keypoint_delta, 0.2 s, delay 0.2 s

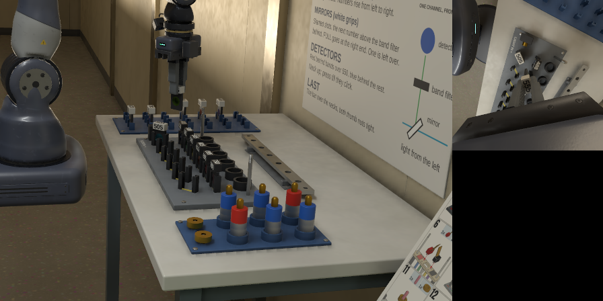R -91 346 1600, 1 100 1, 58 -1 82, 15. Base. Camera 505, 2 29 96, 100 -6 0

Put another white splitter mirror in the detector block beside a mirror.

R480544456508499508488500486 B500500500
